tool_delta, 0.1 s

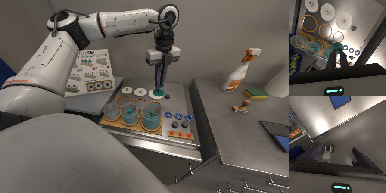R 442 234 -25, 0 100 0, 69 0 -72, 128. L 72 277 392, 1 100 1, 93 -1 36, 14. Base. Head 40 42. Camera 479, 0 67 74, 100 0 0

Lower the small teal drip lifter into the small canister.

R500500500500500500500 L511450495501500500494 B500500500 E499500
